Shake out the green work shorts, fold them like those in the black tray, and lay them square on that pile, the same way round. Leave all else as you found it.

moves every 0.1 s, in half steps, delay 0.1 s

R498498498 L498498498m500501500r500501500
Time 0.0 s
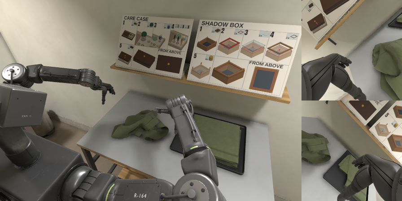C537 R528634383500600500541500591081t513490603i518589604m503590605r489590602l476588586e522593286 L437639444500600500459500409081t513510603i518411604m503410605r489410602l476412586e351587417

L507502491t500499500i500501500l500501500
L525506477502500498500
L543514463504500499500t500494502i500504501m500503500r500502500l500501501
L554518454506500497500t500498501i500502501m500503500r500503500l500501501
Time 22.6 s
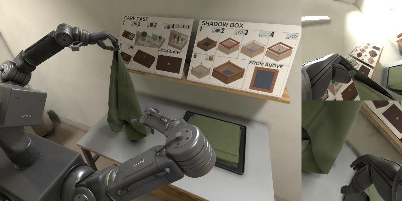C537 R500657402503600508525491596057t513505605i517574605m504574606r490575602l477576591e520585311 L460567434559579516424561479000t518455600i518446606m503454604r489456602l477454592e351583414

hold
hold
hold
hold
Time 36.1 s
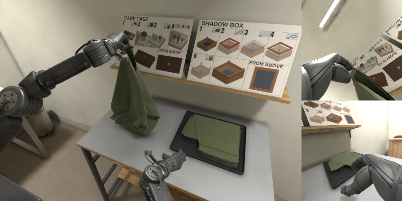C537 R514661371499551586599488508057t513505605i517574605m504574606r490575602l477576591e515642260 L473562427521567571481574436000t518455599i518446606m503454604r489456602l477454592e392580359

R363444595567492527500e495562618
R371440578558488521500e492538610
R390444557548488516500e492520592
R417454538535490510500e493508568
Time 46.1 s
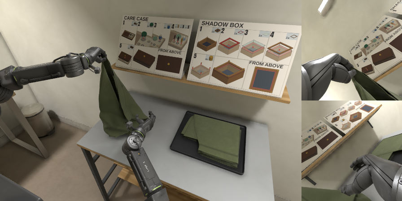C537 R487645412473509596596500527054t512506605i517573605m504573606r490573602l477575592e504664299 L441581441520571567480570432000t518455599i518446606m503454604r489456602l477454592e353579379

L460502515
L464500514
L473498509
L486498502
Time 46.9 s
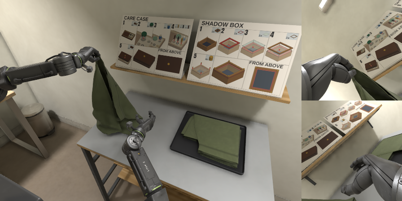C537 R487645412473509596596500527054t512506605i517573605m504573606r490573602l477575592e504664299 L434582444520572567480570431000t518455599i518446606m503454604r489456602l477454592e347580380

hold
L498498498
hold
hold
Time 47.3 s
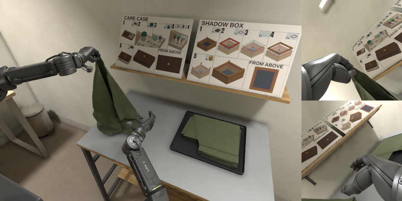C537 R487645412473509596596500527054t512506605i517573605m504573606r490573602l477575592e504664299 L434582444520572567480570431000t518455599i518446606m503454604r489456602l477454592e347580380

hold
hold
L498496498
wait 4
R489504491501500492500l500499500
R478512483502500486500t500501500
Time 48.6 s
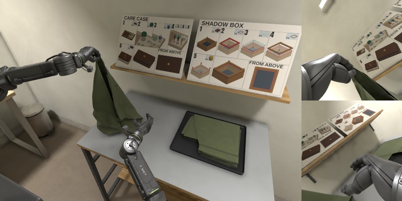C537 R483648409475511596596490526053t513507605i518573605m504572606r490573602l477574592e502667296 L434582444520572567480570431000t518455599i518446606m503454604r489456602l477454592e347580380

R458524481503500474500t500506500i500497500m500498500r500499500
R456524484504500472500t499500500i500499500m500499500r500499500l500499500
R453524490504502470500t500499500
R452524498504502468500t500498500m500499500r500498500l500499500
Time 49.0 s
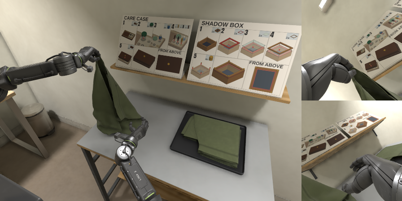C537 R476652407477513596593475526048t512510605i518570605m504571606r490572602l477573592e500671296 L434582444520572567480570431000t518455599i518446606m503454604r489456602l477454592e347580380

R451526506504502468500
R448526514504500470500l500498500e473518525
R443526521504500472500t500505500i500497500m500499500l500499500e470516532
R438524528503500474500t500501500i500498500m500498500r500499500l500499500e465516540
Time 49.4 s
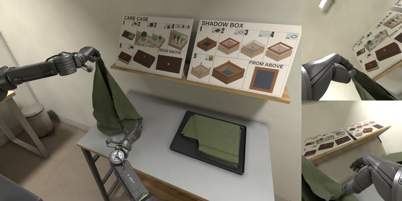C537 R468657408480515597588459524049t513509605i518570605m504570606r490570602l477571592e496674299 L434582444520572567480570431000t518455599i518446606m503454604r489456602l477454592e347580380

R437522532503500474500t500507499i500496499m500497499e462516544
R439520533501498474500t500499500i500499500m500499500r500498500l500499500
R450514528501498476500t500499500
R462510525501498480500
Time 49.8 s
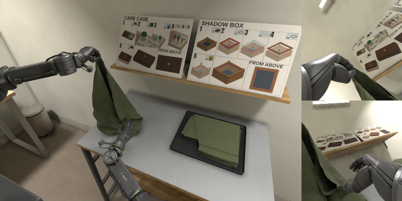C537 R458661414482516597581446524042t513513604i518567605m504568605r490569602l477570592e490677306 L434582445520572567480570431000t518455599i518446606m503454604r489456602l477454592e347580380

R479504526502500486500
R488500531
R499498536m500499500
R503498541
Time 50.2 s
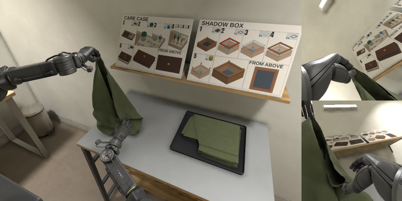C537 R455662419484517597576439523044t513511605i518567605m504568606r490568602l477570592e487677310 L434582444520572567480570431000t518455599i518446606m503454604r489456602l477454592e347580380

R509498543e490486533
R513498544
R515498544
R515498542
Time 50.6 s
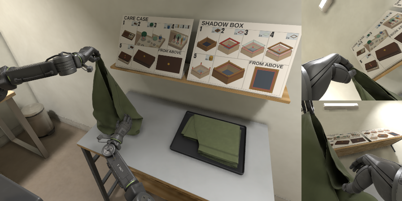C537 R456662426483517597576439523044t513511605i518567605m504567606r490568602l477570592e485675315 L434582445520572567480570431000t518455599i518446606m503454604r489456602l477454592e347580380

R511498528
R506498513
hold
R500498498 L499498496
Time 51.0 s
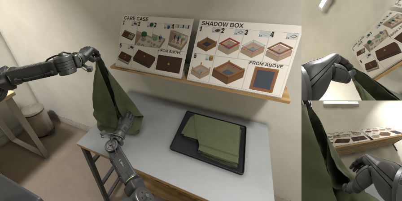C537 R458662431483517597576440523044t513511605i518567605m504567606r490568602l477570592e484674318 L434582445520572567480570431000t518455599i518446606m503454604r489456602l477454592e347580380

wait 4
R500498498
hold
hold
R501504496t500499500i500501500m500501500r500501500
R501508494t500498500i500502500m500502500r500502500l500502500
R501514492
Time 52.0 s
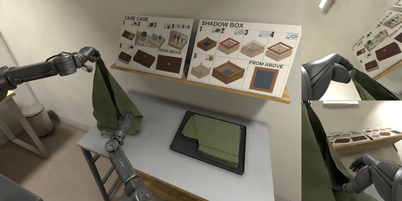C537 R458662431483517597576440523045t512511605i518568605m504568606r490568602l477570592e484674317 L434582444520572567480570431000t518455599i518446606m503454604r489456602l477454592e347580380

R501514492t500498500i500502500m500502500r500502500l500502500
R501516490
R501516490t500498500i500502500m500502500r500502500l500501500
R501516492
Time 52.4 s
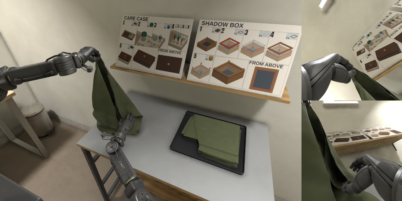C537 R459665430483517597576440523049t512509605i518570605m504570606r490571602l477572592e484675316 L434582444520572567480570431000t518455599i518446606m503454604r489456602l477454592e347580380

R501514494
hold
R501504496
hold
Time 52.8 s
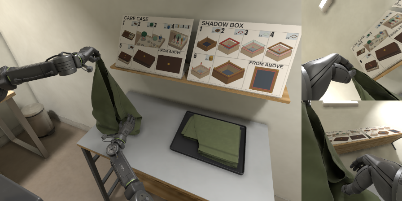C537 R459667429483517597576440523051t512508605i518571605m504571606r490572602l477573592e483676315 L434582444520572567480570431000t518455599i518446606m503454604r489456602l477454592e347580380

hold
hold
hold
hold
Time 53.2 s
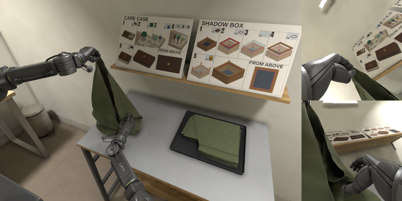C537 R459668429483517597576440523051t512508605i518571605m504571606r490572602l477573592e483676315 L434582444520572567480570431000t518455599i518446606m503454604r489456602l477454592e347580380

hold
hold
hold
hold
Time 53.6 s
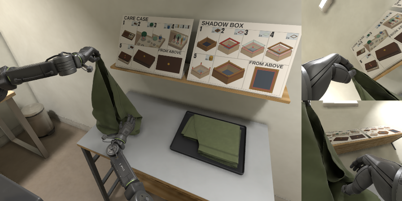C537 R459668429483517597576440523051t512508605i518571605m504571606r490572602l477573592e483676315 L434582444520572567480570431000t518455599i518446606m503454604r489456602l477454592e347580380

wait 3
R498494504r500499500
R497490508t500501500m500499500l500499500
R497486512i500499500
R497486510i500500499r500499500
R497488510t500506500i500497500m500498500
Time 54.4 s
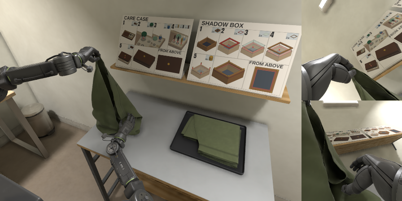C537 R458666431483517597576440523050t512508605i518570605m504570606r490571602l477572592e483676317 L434582444520572567480570431000t518455599i518446606m503454604r489456602l477454592e347580380

R497490508t500501500i500499500r500499500l500499500
R495492507
R493492505t500499500i500499500r500499500
R493492505e498490512
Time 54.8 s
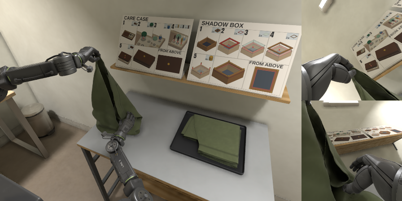C537 R458665432483517597576440523046t512510605i518569605m504569606r490570602l477571592e482675318 L434582444520572567480570431000t518455599i518446606m503454604r489456602l477454592e347580380

R494492503r500497500l500498500
R494494503t500501500m500499500r500499500l500499500
R492496501t500502500i500497500m500497500r500498500l500498500
R492496501t501505500m500498500r500495500l500495500
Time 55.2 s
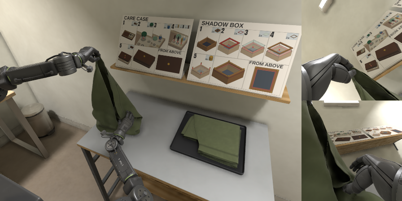C537 R457664433483517597576440523045t512511605i518568605m504568606r490568602l477569592e482674320 L434582444520572567480570431000t518455599i518446606m503454604r489456602l477454592e347580380

R490498501t501518497i500490499m500495499r500494500l500494500
R488500498t500504500i500496500m500495500r500496500l500497500
R488500497t500503500i500496500m500495500r500495500l500495500
R489500495t500500501i500497500m500495500r500495500l500495500
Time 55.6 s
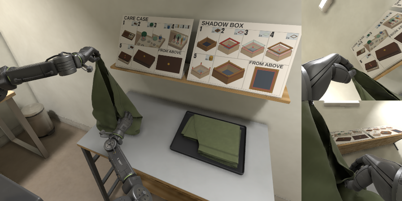C537 R455664434484517597576440523030t513519604i518561605m504562605r490562602l476564592e481674320 L434582444520572567480570431000t518455599i518446606m503454604r489456602l477454592e347580380

R493500495i500496500m500495499r500495500
R495500495t500503500i500496500m500495500r500495500l500495500
Rt500504500i500496500m500495500r500495500l500495500
Rt500504500i500496500m500496500r500495500l500495500
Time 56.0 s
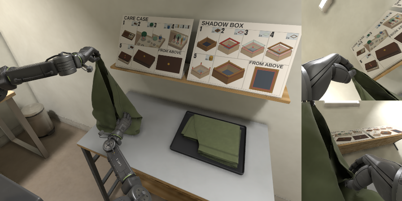C537 R454664433483517597576440523022t513522604i518556605m504556605r490556602l476557592e480675320 L434582444520572567480570431000t518455599i518446606m503454604r489456602l477454592e347580380

Rt500504500i500496500m500495500r500495500l501494500
Rt500504500i500496500m500495500r500495500l501494500
Rt500504500i500496500m500495500r500495500l500494500
Rt500504500i500496500m500495500r500495500l500495500
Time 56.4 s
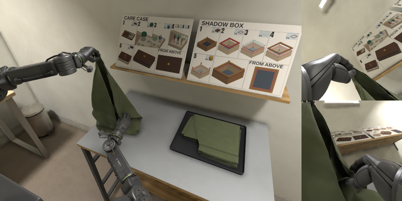C537 R454664433483517597576440523012t513527604i518552605m504550605r490549602l477550592e480675320 L434582444520572567480570431000t518455599i518446606m503454604r489456602l477454592e347580380

Rt500504500i500496500m500495500r500495500l500495500
Rt500504500i500495500m500495500r500494500l500494500
Rt500505500i500495500m500495500r500494500l500494500
Rt500505500i500495500m500495500r500494500l500495500
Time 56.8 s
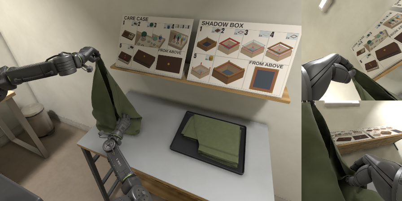C537 R454664433483517597576440523002t513531605i518547606m504545606r490543603l476543592e480675320 L434582444520572567480570431000t518455599i518446606m503454604r489456602l477454592e347580380

Rt500505500i500494500m500494500
Rt500507500i500494499m500494499r500497499
Rt500508499i500493498
Rt501516495i499491497m500494497
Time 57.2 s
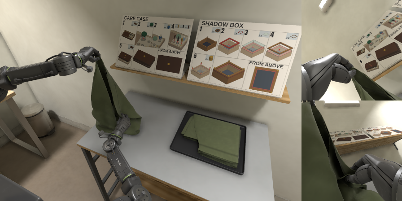C537 R454664433483517597576440523000t513531606i518544606m503543607r490538602l476540592e480675320 L434582444520572567480570431000t518455599i518446606m503454604r489456602l477454592e347580380

Rt503533483i498482492m501488493
Rt507548469i496473485m502483490
Rt508550465i496471483m502482489
hold
Rt507548466
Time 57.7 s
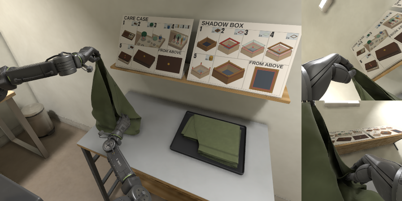C537 R454664433483517597576440523000t514535606i519545606m503541607r490538602l476540592e480675320 L434582444520572567480570431000t518455599i518446606m503454604r489456602l477454592e347580380

Rm502483490
hold
R505492495498500500500 L499496496498500500500
R516482488496498498500 L495492493496500498500
R528472483495498495500 L493488491495502495500
R537464478495498491500 L491484489495504493500
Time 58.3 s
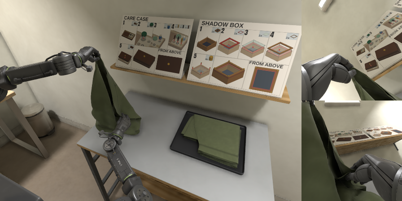C537 R456663432483519597575439525000t514534606i519545606m503541607r490538602l476540592e483674319 L434581444521573566481569430000t518455599i518446606m503454604r489456602l477454592e347580380

R539460477493498491500 L492484487495504491500
R539458475493496491500 L491484489495504491500
R539456475493496491500e551464478 L491484489493504491500
R540456473493496491500 L489484489493506491500
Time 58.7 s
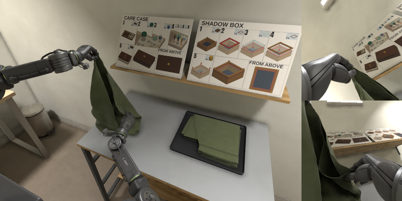C537 R463656428482523596572437529000t514534606i519545606m503540607r490538602l476540592e490670315 L433579443526574563482567428000t518455599i518446606m503454604r489456602l477454592e344579380

R542452473491496491500 L490484487491506491500e486496496
R542450471491496491500 L490482487493506491500
R544446469491496491500 L490482487491504491500
R545444465491496491500 L488482486491504491500
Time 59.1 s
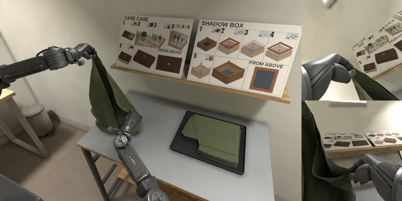C537 R470649424482529594568435533000t514534606i519545606m503540607r490538602l476540592e499663310 L431577441531575558483565426000t518455599i518446606m503454604r489456602l477454592e342579379

R545440463489496489500 L488482486491506489500
R545438461489496489500e551436460 L488480486491506489500
R545434459489496489500 L486478484491506489500
R545430459489496489500 L486478484489506489500
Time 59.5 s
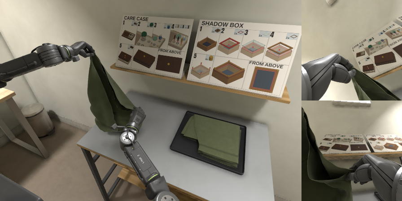C537 R478639418482536592563433539000t514535606i519545606m503540607r490538602l476540592e507653304 L430574439538576553485562423000t518455599i518446606m503454604r489456602l477454592e339579379

R545426459490496487500 L486478484489508489500
R543422459488496486500 L486478484490508487500
R542418459488496486500 L484478486490506487500
R539414461487494488500e528420457 L484478484490506487500
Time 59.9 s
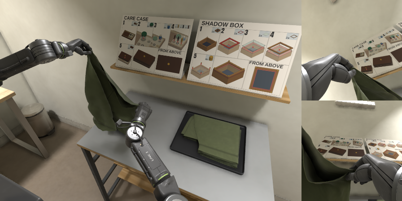C537 R485627411483543588557431545000t514535606i519545606m503540607r490538602l476540592e513641297 L428571436545576547486558420000t518455599i518446606m503454604r489456602l477454592e336579379

R539412461487494488500e521424460 L486478484489506489500
R537410462487496488500e517422464 L486478484489508489500
R535408462490496487500 L486480486489508489500
R531408466490496487500 L486480486490506487500
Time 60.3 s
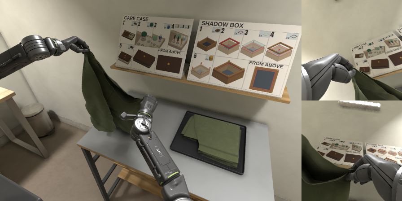C537 R492613405484551585551431551000t514535606i519545606m503540607r490538602l476540592e517629290 L426568434552576540486554417000t518454599i518446606m503454604r489456602l477454592e333580379

R526408467490494487500 L486480486490506487500
R524408469489496489500 L486480486489506489500
R522410471489496489500 L486480486489506489500e486498498
R520410472489496489500 L486480486491506489500
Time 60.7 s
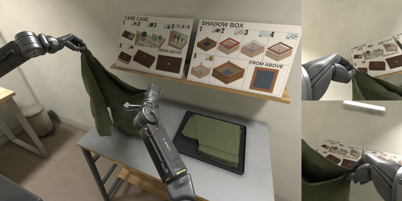C537 R497599400485557581545431557000t514535606i519545606m503540607r490538602l476540592e517619286 L425565432558574533487549414000t518454599i518446606m503454604r489456602l477454592e331581379

R515412474489496489500 L485482488491506489500
R511416475489496491500 L485484488491506489500
R509418477491496491500 L487484488491506491500
R506422481491496491500 L489484489491506491500
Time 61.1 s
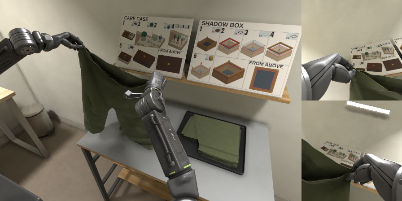C537 R499585396487563577540432562000t514535606i519545606m503540607r490538602l476540592e516612286 L423562430564572528487546412000t518454599i518446606m503454604r489456602l477454592e329581379

R504424482493496491500 L489484489493504491500
R504428482493498491500e488460517 L489486489493504491500
R502432482493498491500e486458514 L489486489493504491500
R502434484493498491500 L489486491493504493500
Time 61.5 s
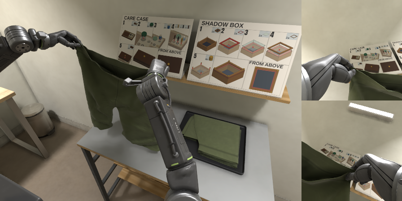C537 R501573394489567574535433566000t514535606i519545606m503540607r490538602l476540592e514606288 L422560428568570523487543410000t518454599i518446606m503454604r489456602l477454592e327581379

R500436484493498493500 L489488491495504493500
R500438486495498493500 L491488491495504493500
R500440488495498493500 L491488491495504493500
R498442488495498493500 L491488491495504493500
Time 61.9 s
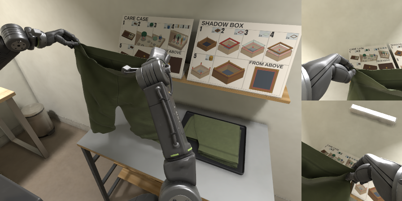C537 R501563392491570571531434569000t514535606i519545606m503540607r490538602l476540592e512600291 L421558427571568519486540409000t518454599i518446606m503454604r489456602l477454592e326582379

R497450490495498493500 L491490491
R497468492 L493494495497502496500
hold
L498498498
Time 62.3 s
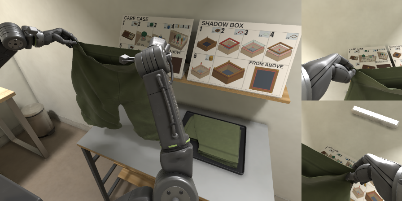C537 R501557390492572569529435571000t514535606i519545606m503540607r490538602l476540592e510596293 L420557426573566517486538409000t518454599i518446606m503454604r489456602l477454592e326582379

L498498498500500500500
hold
hold
hold
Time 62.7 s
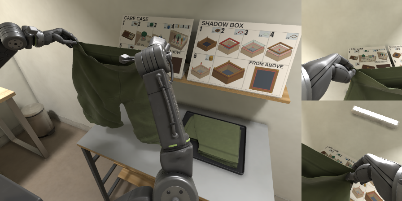C537 R501557390492572569529435570000t514535606i519545606m503540607r490538602l476540592e510596293 L420557426573566516486538409000t518454599i518446606m503454604r489456602l477454592e326582379

R498496498
hold
hold
hold
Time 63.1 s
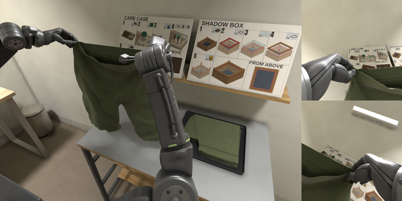C537 R501557391492572569529435570000t514535606i519545606m503540607r490538602l476540592e510596293 L420557426573566516486538409000t518454599i518446606m503454604r489456602l477454592e326582379

hold
hold
hold
hold
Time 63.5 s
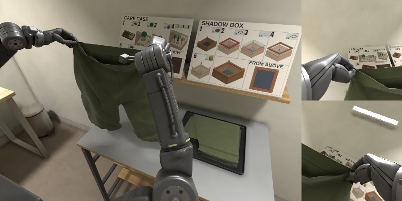C537 R501557391492572569529435570000t514535606i519545606m503540607r490538602l476540592e510596293 L420557426573566516486538409000t518454599i518446606m503454604r489456602l477454592e326582379

hold
hold
hold
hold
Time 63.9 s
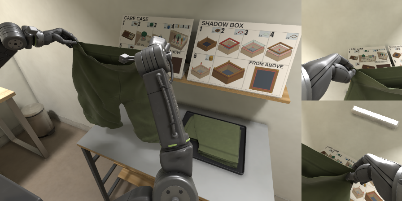C537 R501557391492572569529435570000t514535606i519545606m503540607r490538602l476540592e510596293 L420557426573566516486538409000t518454599i518446606m503454604r489456602l477454592e326582379

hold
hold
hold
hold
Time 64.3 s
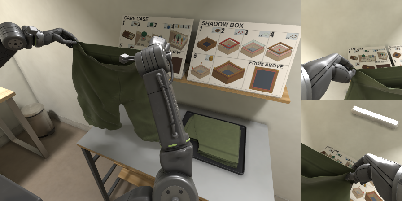C537 R501557391492572569529435570000t514535606i519545606m503540607r490538602l476540592e510596293 L420557426573566516486538409000t518454599i518446606m503454604r489456602l477454592e326582379

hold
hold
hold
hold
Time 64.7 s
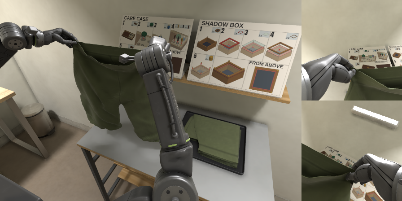C537 R501557391492572569529435570000t514535606i519545606m503540607r490538602l476540592e510596293 L420557426573566516486538409000t518454599i518446606m503454604r489456602l477454592e326582379

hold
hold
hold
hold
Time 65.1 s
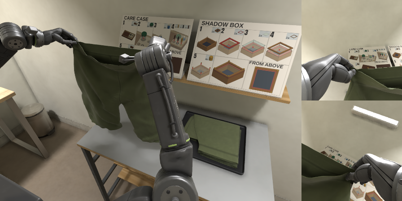C537 R501557391492572569529435570000t514535606i519545606m503540607r490538602l476540592e510596293 L420557426573566516486538409000t518454599i518446606m503454604r489456602l477454592e326582379

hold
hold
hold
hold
